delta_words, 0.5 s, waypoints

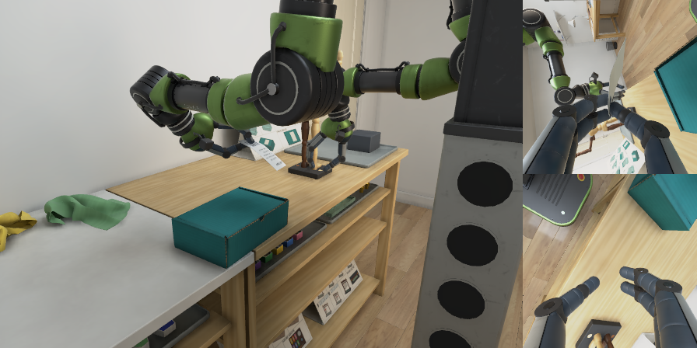R 167 313 993, -37 93 7, -93 -37 -3, 27, tips 0 -23 145, 12 22 147, -12 22 146. L -39 199 823, 89 28 37, -34 93 12, 0, tips 0 6 145, 12 -7 146, -12 -5 145. Base. Camera 436, 0 32 95, 100 1 0

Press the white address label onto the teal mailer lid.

R left 15 down 7 near 98 tipnear 8 cw 12 tipleft 13t500500500i500500500m500500500 L left 46 down 34 away 3 cw 13 tipright 2t500489496i500511495m500514492 B500500500
